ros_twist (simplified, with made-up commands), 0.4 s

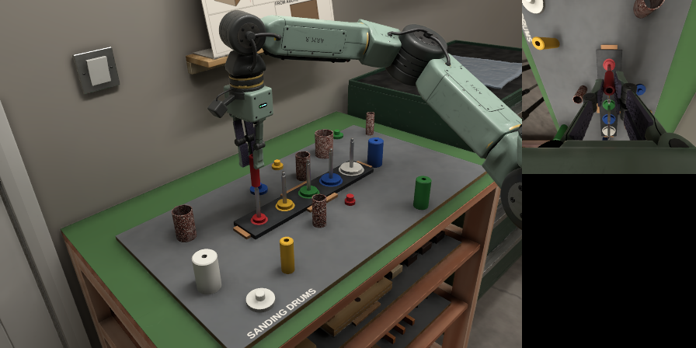R 685 243 175, 0 0 -100, 100 0 0, 17. Base. Camera 44 733 579, 69 -54 -48, -65 -76 -7

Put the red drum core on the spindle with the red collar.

twist: {linear: {x: 0.000, y: 0.001, z: -0.045}, angular: {x: 0.00, y: 0.00, z: 0.00}}
gripper: {position: 0.012}
cmd_vel: {linear: {x: 0.000, y: 0.000}, angular: {z: 0.000}}
